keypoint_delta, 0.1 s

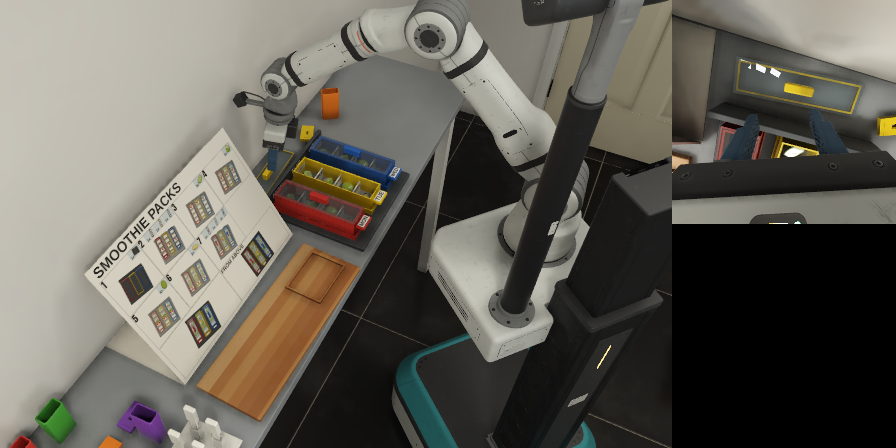R -145 1058 1134, -14 99 1, 10 0 99, 57. Base. Camera 2003, 0 75 66, 100 0 0

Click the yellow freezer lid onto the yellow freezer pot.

R487523512477498515513498506 B500500500
